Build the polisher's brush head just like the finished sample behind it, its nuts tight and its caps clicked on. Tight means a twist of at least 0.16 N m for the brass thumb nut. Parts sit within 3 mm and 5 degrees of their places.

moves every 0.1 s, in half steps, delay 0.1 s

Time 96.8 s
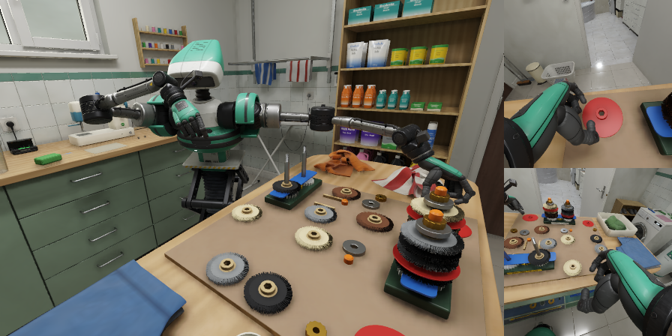C520 R460546444539591514534500406023t516520606i517573608m506543574r490540566l478539560e353526484 L629591401485591460407500536024t517480606i517426608m506456574r490460566l479461560e567545501

L495536468
L494542469
L496540477500500500500
L498530487
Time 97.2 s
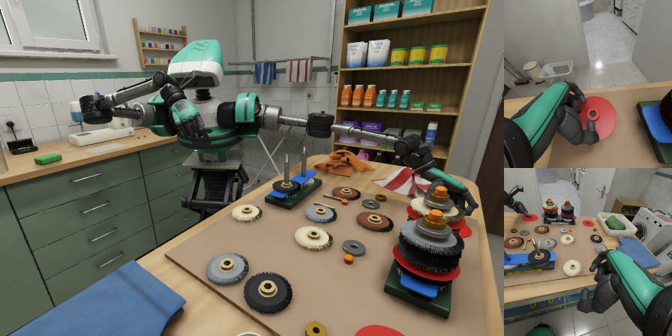C520 R460546444539591514534500406023t516520606i517573608m506543574r490540566l478539560e353526484 L628598395485591461407500536024t517480606i517426608m506456574r490460566l479461560e563551493

L498522495500498500500t500498500i500503500
L500512500t500496500i500505500
L498504499500500500500t500496500i500505500
Lt500496500i500505500
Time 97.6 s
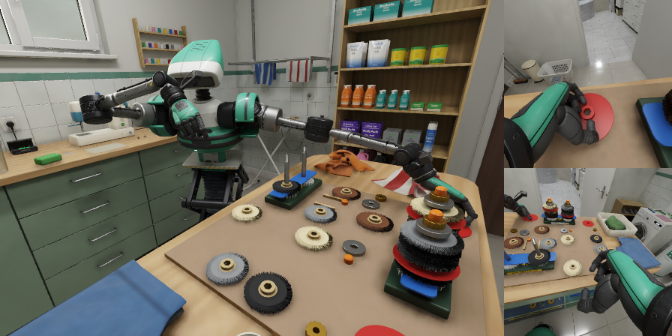C520 R460546444539591514534500406023t516520606i517573608m506543574r490540566l478539560e353526484 L627603394485591461406500535019t517478606i517430608m506456574r490460566l479461560e562552491

Li500505500
Li501505500
Lt500501500i500502499
Lt500497499i501504498m500500498r500500498l500500498
Lt500493497i501506496m500500497r500500497
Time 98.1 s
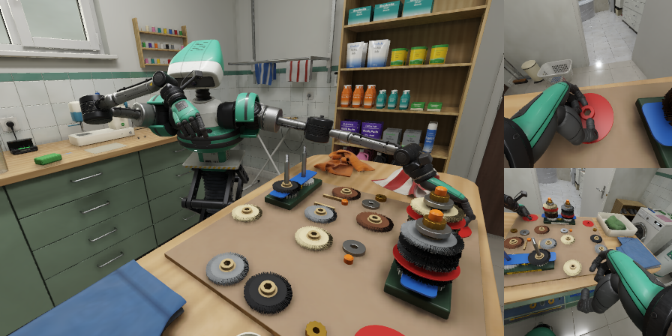C520 R460546444539591514534500406023t516520606i517573608m506543574r490540566l478539560e353526484 L627602394485591461407500536016t517476606i517434608m506456573r490460566l479461559e562552491

L500498500m500500497l501500497
L500486500t501492498i501509497m500500497r500500497
L499470502t501493498m500500497r500500497l501499497
L497450505m500500497
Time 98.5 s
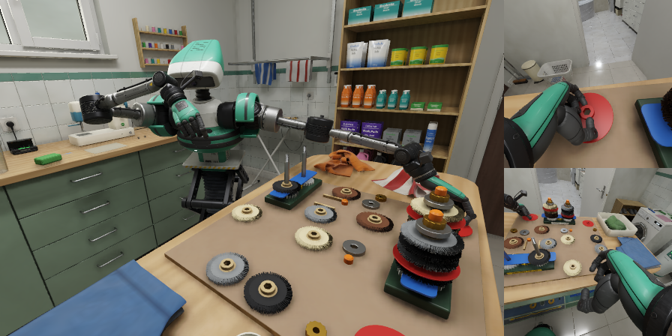C520 R460546444539591514534500406023t516520606i517573608m506543574r490540566l478539560e353526484 L627600394485591461407500535014t517474607i517434608m506456569r490460562l479461556e562551492

L492434510m500500497r500500497l500500498
L483420518m500500497l500500498
L472412526m500500497r500499497l500500498
L465402531
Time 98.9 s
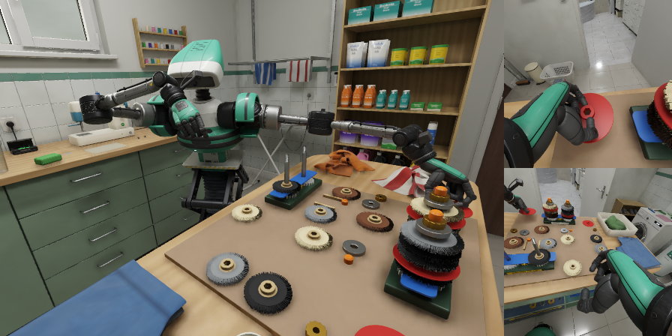C520 R460546444539591514534500406023t516520606i517573608m506543574r490540566l478539560e353526484 L624584397485591460406500535014t517474607i517434608m506456565r490460559l479460553e567545500

L461396533m500499497r500499498l500499498
L460394535
L462396536
L462394536500502500500t500493497r500499499l500499499
